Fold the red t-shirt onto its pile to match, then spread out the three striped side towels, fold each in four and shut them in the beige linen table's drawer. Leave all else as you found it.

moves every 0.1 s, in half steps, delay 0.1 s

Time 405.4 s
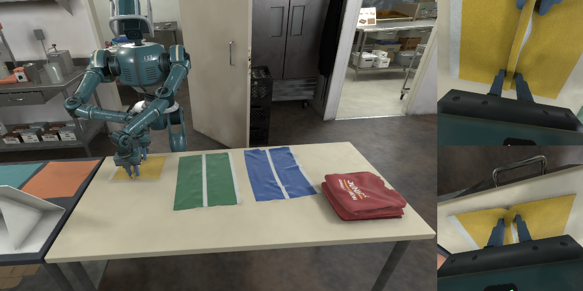C532 R393682507500599486600500503025e320614527 L392681475500599513600500503025e431608529

hold
R498510500
hold
R498508502502500500494 L502510502502500500495
hold
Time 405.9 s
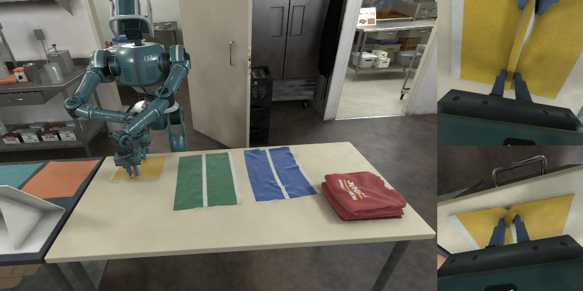C532 R393682507501599485600500503017e320614527 L392681475499599513600500502017e431608530

R498510500 L502508500
hold
R498508502500500500495 L502508502500500498494
hold
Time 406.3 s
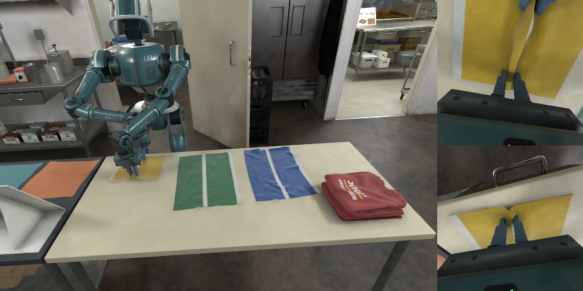C532 R393682507501599486600500503012e319614528 L392681475500599513600500502013e430608530

R498510502
hold
R498510502502500502494 L502508500502500500493
R498508502502500502494 L502510500502500500493
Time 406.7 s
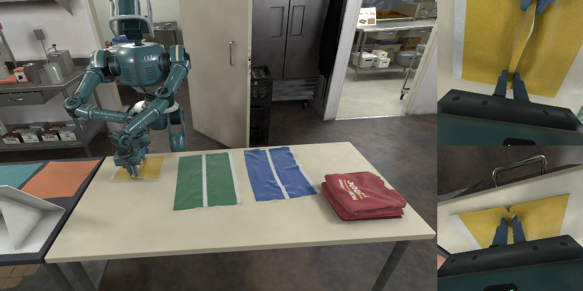C532 R393682507501599486600500503005e319614528 L392681475499599513600500502011e430608530

L504510500500498500494
R498510502 L504508500500500500494
L504508500502500498494
R498510502502500500490
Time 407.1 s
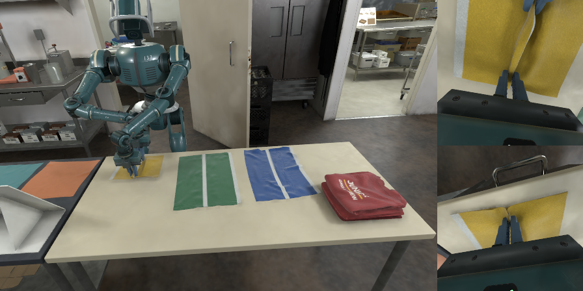C532 R393682507500599486600500503005e320614528 L392681475499599513600501502010e430608530

L504510500
L504510500500500500500
L504508500
hold
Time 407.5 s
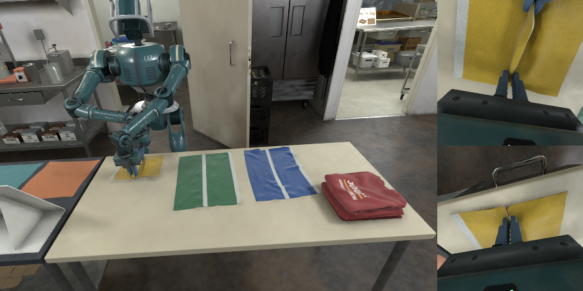C532 R393682507501599486600500503004e320614528 L392681475499599514600501502010e430608530

hold
hold
R498496502 L504494500500498498500
R498480502 L504478500
R500458502 L504458500500498498500
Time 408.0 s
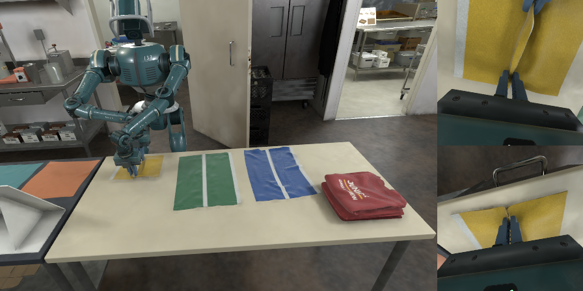C532 R393681507500599486600500503004e319613527 L393679475500599514600500503008e433607529

R500440504500498500500 L502440502500496498500
R498432504500496500500 L502432504
R495434505500496500500 L502432502502496500500
R493434507500494502500 L503434504502492500500
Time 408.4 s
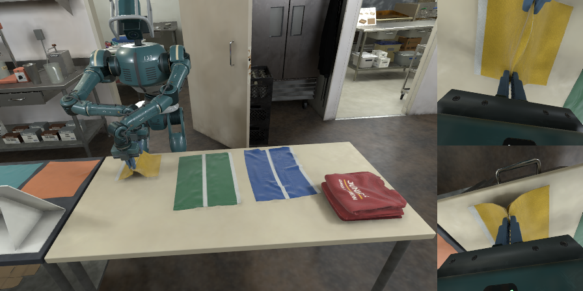C532 R392669507501599486600500505004e317608526 L393667476500599514600499505007e439602526

R491436509502488502500e489462491 L503436508500488500500
R484448512502480500500e478464495 L508446515500480500500e543474493
R478460515502472500500 L510458521500474500500
R474470517500468500500 L509470525500470500500
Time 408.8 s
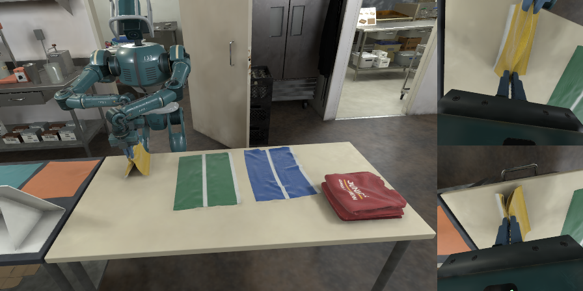C532 R389656509502599486599500516004e312601525 L394655478498599514599499517006e448597525

R474476517500468500500 L509476527500468500500
R474482515502470500500 L511482527500466500500
R474486515502470500500 L509486527500468500500
R474488515500468500500 L509488529500468500500
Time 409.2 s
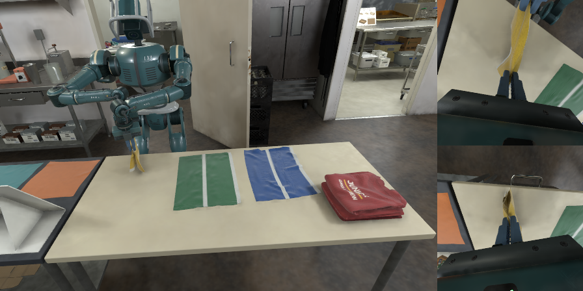C532 R384651513505599488592500538004e305598526 L396650484495599512592500539006e457597526

R474490515500468502500 L507488529502468500500
R476492515500468502500 L507492529502468500500
R476494515500468500500 L507494529502468500500
R478494517500468500500 L504496531500468500500
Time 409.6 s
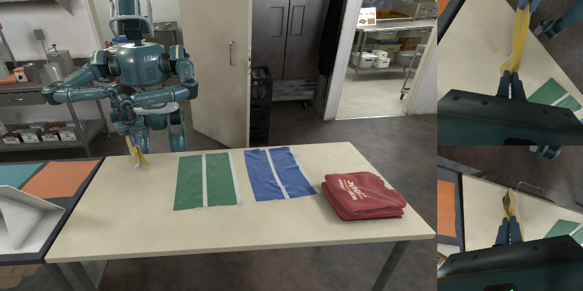C532 R378649516509599489579500562004e298596529 L397647492492599511578499562006e464598527

R478496517500468502500 L502496532500468500500
R480500518500468502500 L502498534500468500500
R480502518502470502500 L502500536500468500500e523500507
R480502520502470502500 L499502538500468498500
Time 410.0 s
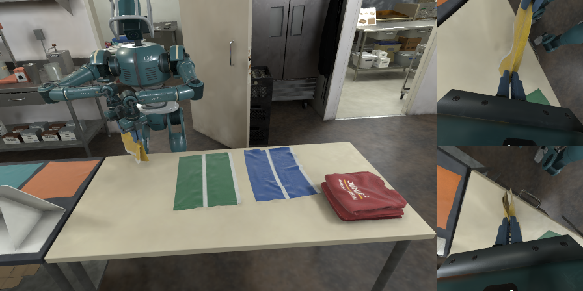C532 R374648519510599491564500577004e293596532 L397647498489599509564500577006e469599529

R480502518500468500500 L499502540500468498500
R482502518500468500500 L499502544502468500500
R484502518500468500500 L500502546502468500500
R484504518500468502500e478492512 L498504548500468500500
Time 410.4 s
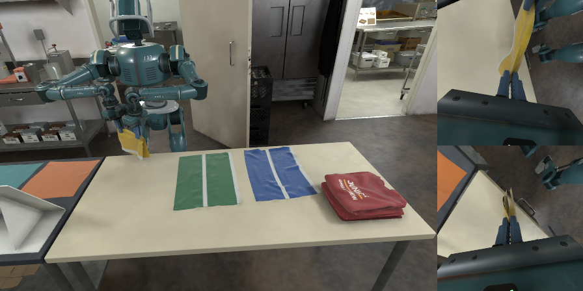C532 R370649523512599494545500590004e288595535 L397647508487599507544499590006e474600531

R484504518500468502500e485492510 L498504550500468500500
R484504518500468500500e484494512 L496504550500468500500
R486506518502468500500 L496506552500468500500
R485508520500468500500 L496510554500468500500
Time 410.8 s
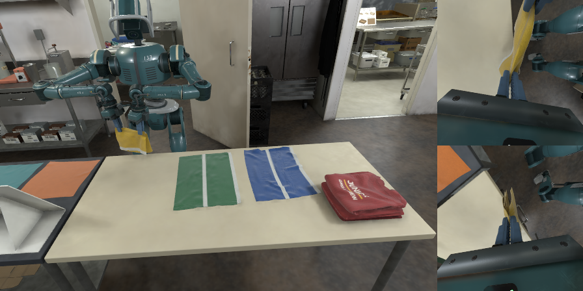C532 R366650528513599497519500598004e284594537 L396648520486599503518500598006e477603533

R487514521500470500500 L496514554500470500500
R490532519500476500500 L497530546500476500490
R492548515500482500500 L496546536502482500500
R495546511500488500500 L497546524502488500500
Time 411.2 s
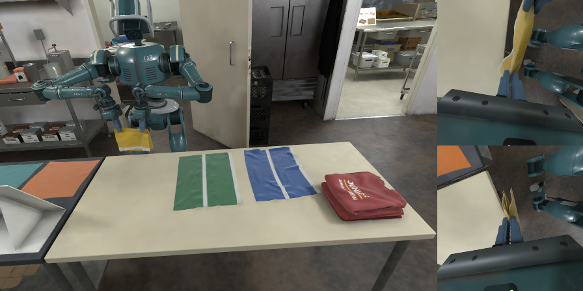C532 R364656532514599500500500600004e282597540 L395654529485599500500500600005e477608535

R497534508500494500500 L498536516500494500500
R498520504 L499520508
L500506502500498498500
L500500498
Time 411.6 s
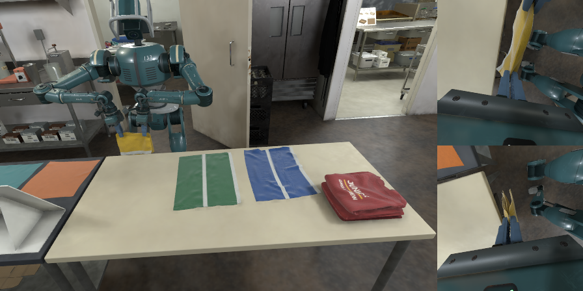C532 R364661533514599500498500600004e281599541 L395659532486599500497499600005e477610536

hold
hold
hold
hold
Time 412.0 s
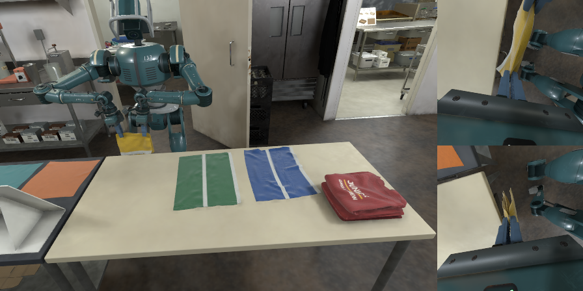C532 R364661533514599500498500600004e281599541 L395659531486599500497499600005e477610536

hold
R500508498500498502500 L500510498
R501520494 L500520496
R499530490 L501530490498502500500
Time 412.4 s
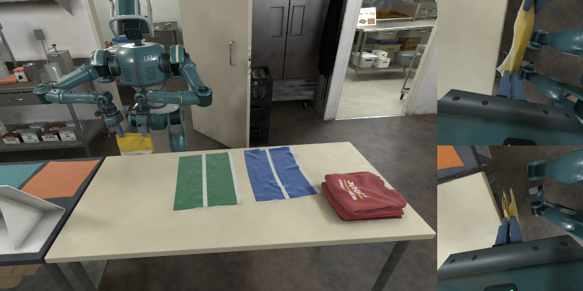C532 R364663532513599500497500600004e282600540 L395661531486599500497499600005e477611536

R500536484 L500536484
R501534474 L501536476
R500530468 L500530468
R500526464 L500526464
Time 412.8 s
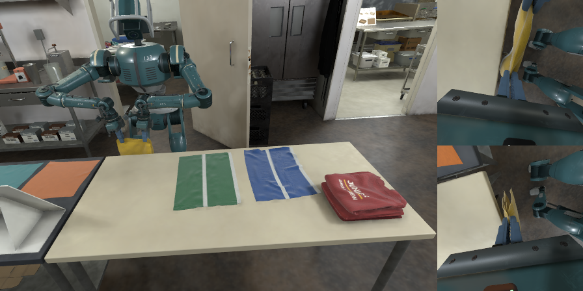C532 R364670527513599500497500600004e283603540 L395669526486599500498500600005e476614537

R501524462 L500524464
R501522460 L503522462
R501520460 L503520460
R501518460 L501518458
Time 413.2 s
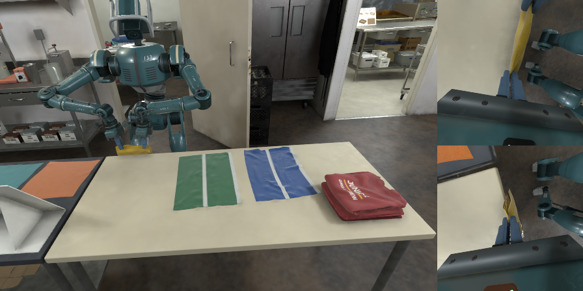C532 R364675519513599500497500600004e286605539 L395674518486599500498500600005e475615537

R501516460e513498490 L501516458
R501514458 L501514458
R501512456 L501514458
R501512456 L501514456
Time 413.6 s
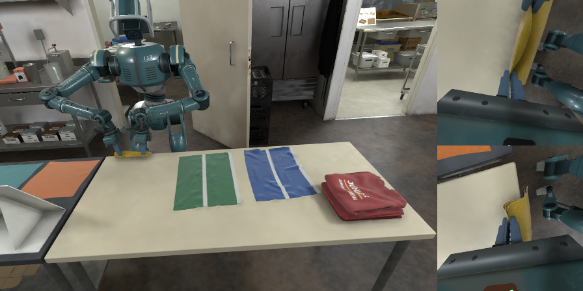C532 R365678511513599500497500600004e289605536 L395677510486599500498500600005e472615536

R501512458 L501512458e485492490
R500510466 L500510466e489494493
R499508476 L501508476
R499504488 L501506488
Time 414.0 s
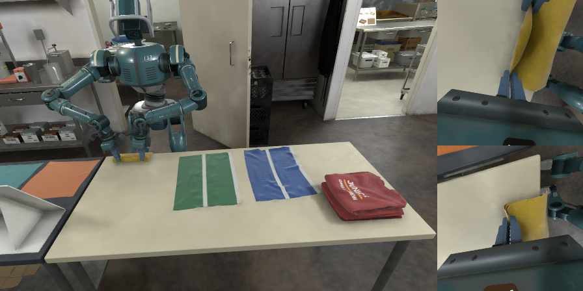C532 R365680503513599501497500600004e292606535 L395679502486599500498500600005e469614534

hold
hold
hold
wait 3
R501502494 L500500496500498500508
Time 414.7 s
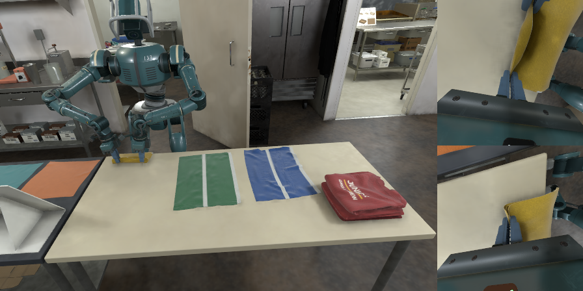C532 R365680502513599500497500600004e292606535 L395679501486599499498500600005e469614534

R501500490500500500512 L499498492500498500512
R499498492 L499498492
R499498494500500500523 L500498496500500500514
R501496494 L500496496
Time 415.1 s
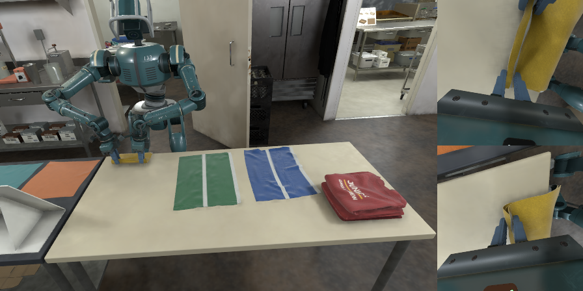C532 R365680500513599501497500600028e293606534 L395679499486599499497500600029e469614534

R501494492500500498518 L501492492500500500516
R499488488 L499486488
R500480486500500500510 L500480484500500500510
R497466488 L504468486
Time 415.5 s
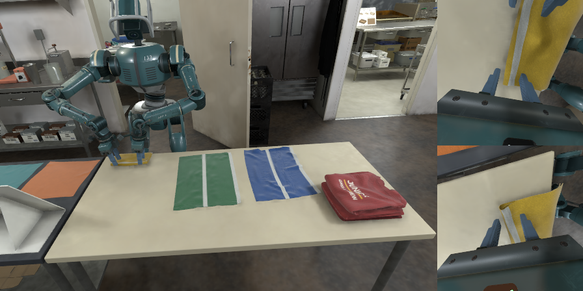C532 R365677498514599501497500600048e293605534 L396675496486599499497500600048e468613533

R495456489 L507458491
R495460493 L507460493
R495470495 L505470495
R498484498 L502486498
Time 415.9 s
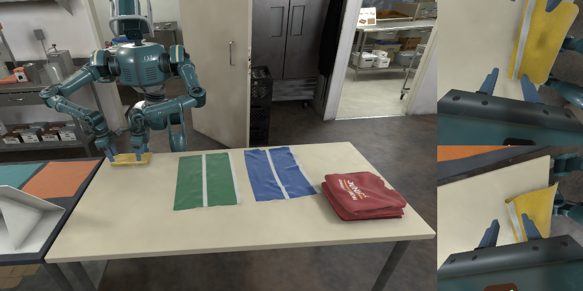C532 R364669497514599501497500600048e292601533 L397668495486599499497500600048e469609532

R500496498500500500503
hold
R500500500
hold
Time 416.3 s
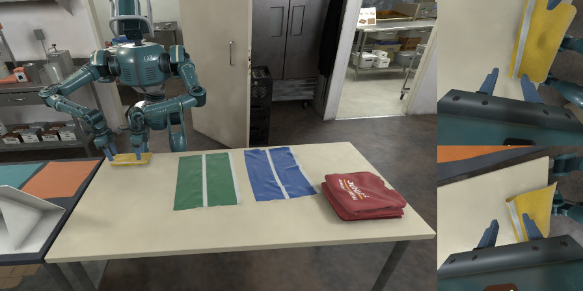C532 R364669496514599501497500600051e292601533 L397667495486599499497500600048e470609532

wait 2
B500501500
B500504500
B501508500
B501511500
B500515500
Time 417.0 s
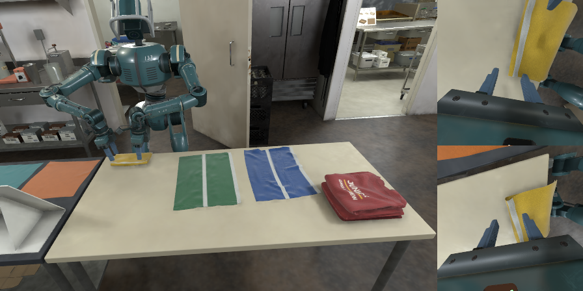C532 R366669496514599501497500600051e295601533 L399667495486599499497500600048e472609532

B500519500
B500522500
B500525500
B500528500
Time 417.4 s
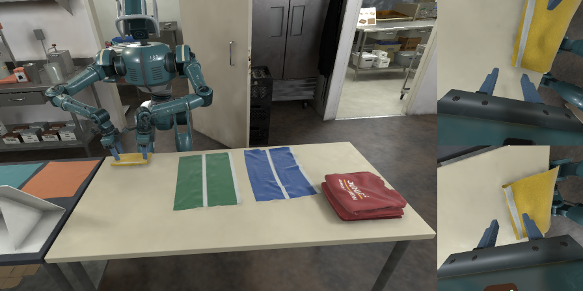C532 R376669497514599501497500600051e304601534 L409668495486599499497500600048e482609532

B501531499
B501533499
B501535500
B500537500
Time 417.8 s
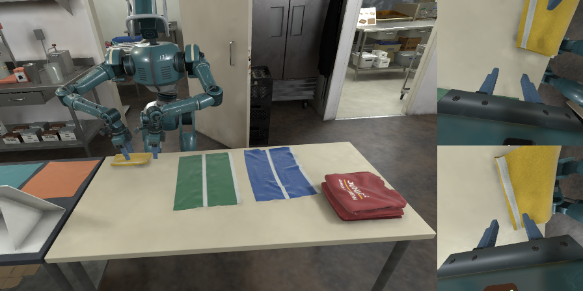C532 R388669497514599501497500600051e318601534 L421668495486599499497500600048e496609532

B500538500
B500539500
B501539500
B501539499
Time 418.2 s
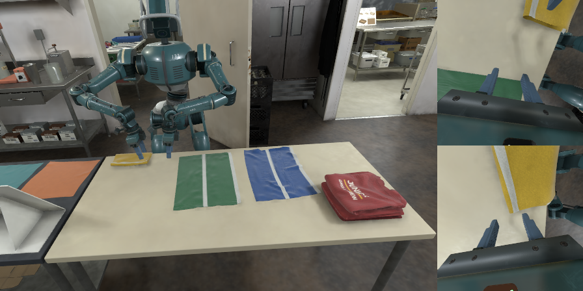C532 R404669497514599501497500600051e334601534 L437667496486599499497500600048e512609533

B501538499
B500537500
B500536500
B500535500
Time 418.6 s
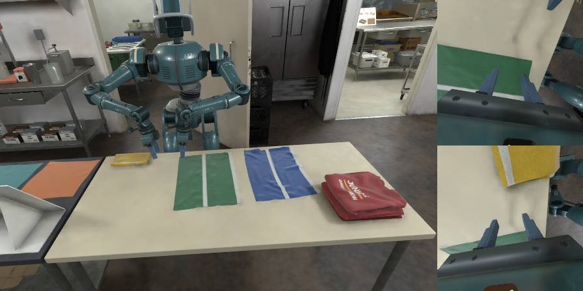C532 R420669497514599501497500600051e350601535 L454667496486599499497500600048e528609533

B501533500
B501531500
B500528500
B500525500
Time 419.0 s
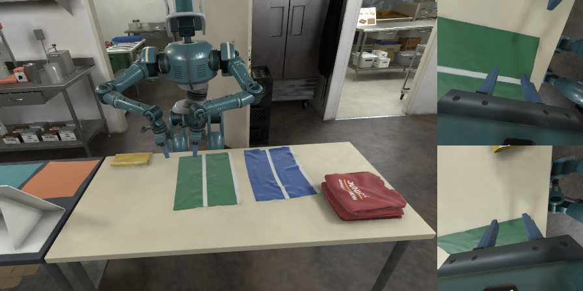C532 R434669497514599501497500600051e364601535 L468668496486599499497500600048e542609533

B500522500
B500518500
B500515500
B500511500
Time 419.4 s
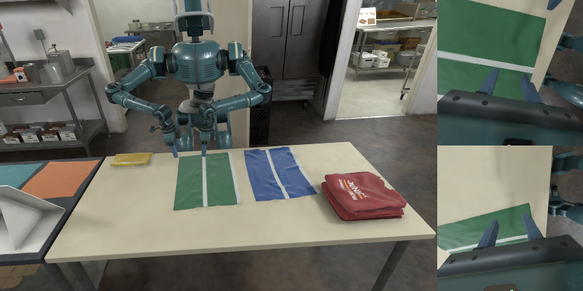C532 R443669498514599501497500600051e372601535 L477668496486599499497500600048e550609533

B500507499
hold
hold
hold
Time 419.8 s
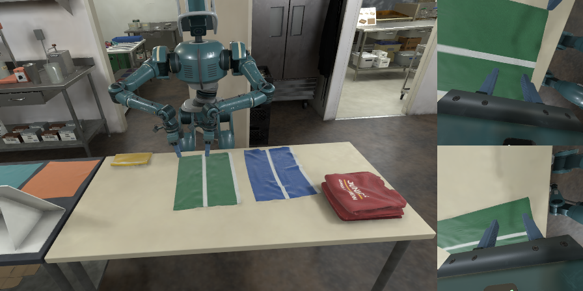C532 R446669498514599501497500600051e374601535 L479667497486599499497500600048e552609533

hold
hold
R503500488500500502500 L509500489500500498500
R507500473499498506500 L521500478500498496500
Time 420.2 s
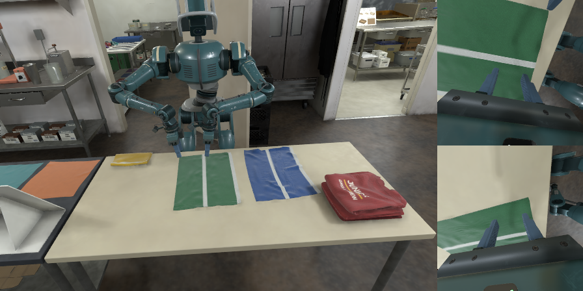C532 R446669497514599501497500600051e375601535 L479667496487599499497500600048e551609533

R511500457499496508500 L534500464501496492500
R514502445499496510500 L545502455501496490500
R515502439499496510500 L548504451501496488500
R515502441499496510500 L548504449499496490500
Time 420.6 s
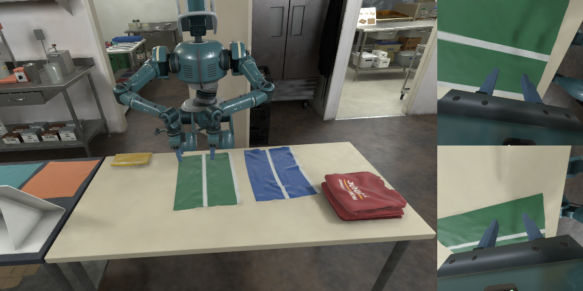C532 R449669485506600501494500600051e385601530 L489668486494600500494499600048e551607532

R513504441499496510500 L546506449499498490500
R515508441499498508500 L546508449499498492500
R513512443499498506500 L544512451501498494500
R512518447498498504500 L540520452500498496500
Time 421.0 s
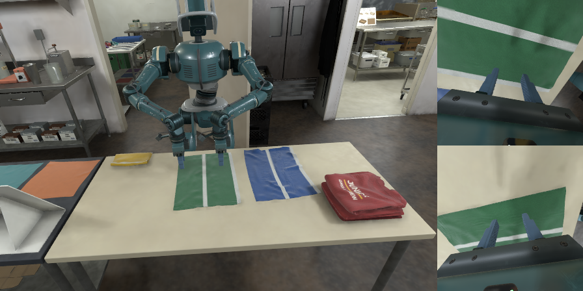C532 R452671472501600501492499600051e399601526 L499670475499600501493499600048e548606531

R509536457 L531536461
R506550468 L521548472
R502550480 L514546482
R501536488 L505536489
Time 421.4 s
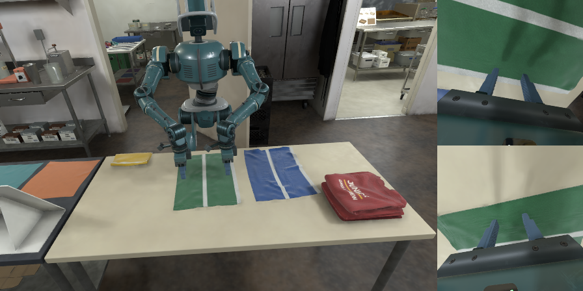C532 R453680467500600501492499600051e410605525 L503678469500600501492499600048e543609531

R500520496 L503520494
R500506498
hold
hold
hold
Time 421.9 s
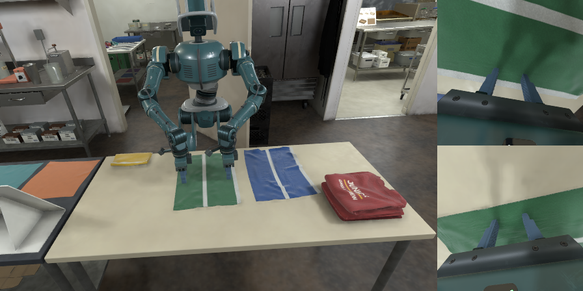C532 R453682466500600500492500600051e411607526 L503681469500600500492500600048e542610531

hold
L500500502
R498500500 L498500502
hold
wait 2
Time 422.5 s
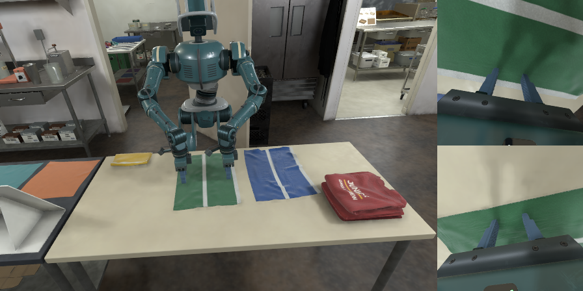C532 R453682466500600500492500600051e411607526 L503681469500600500492500600048e542610531

hold
R500504500 L500502500
R500506500 L500506500
R500508500 L500508500
R500508500 L500508500
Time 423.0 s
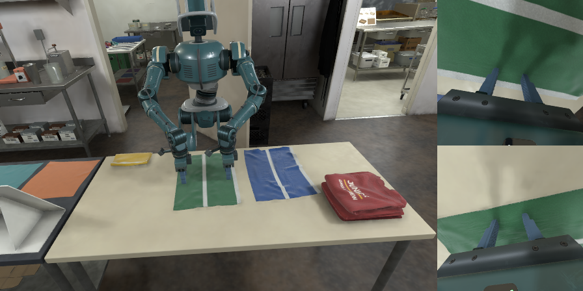C532 R453683466500600500492500600051e412607526 L503682469500600500492500600048e541610531

R500510500500500502497 L500508500
R500510500500500500496 L500510500500500500503
R500510500500500500490 L500510500500500500503
R500510498500500500503
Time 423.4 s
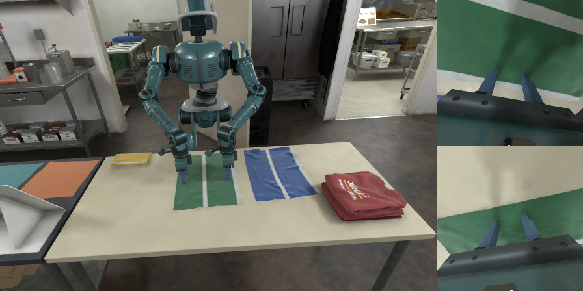C532 R453683466500600500492500600041e412607526 L503682469500600499492501600050e541610531

hold
R498510498500500500506 L502510502502500500494
hold
R500508502500500500496 L502508500
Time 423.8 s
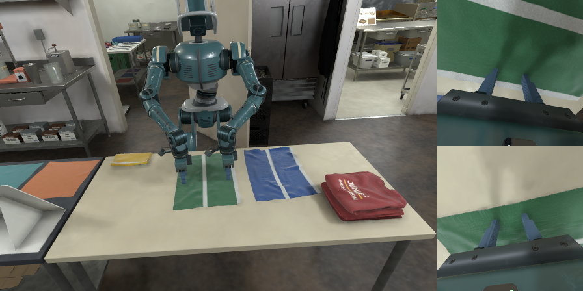C532 R453683466500600501492499600045e413607526 L503682469500600500492500600045e541610531

hold
R500510500498500500496 L500510500500500500497
hold
R498510500500500500496 L502508502502500500495
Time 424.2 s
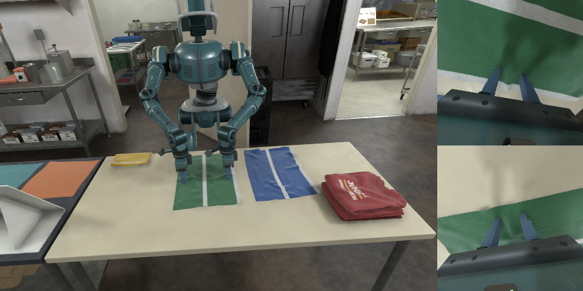C532 R453683466500600500492500600038e412607526 L503682469500600499492501600038e541610531

hold
L502510500
R498508498
R498508498498500500495 L502510500500500498497
R498510498
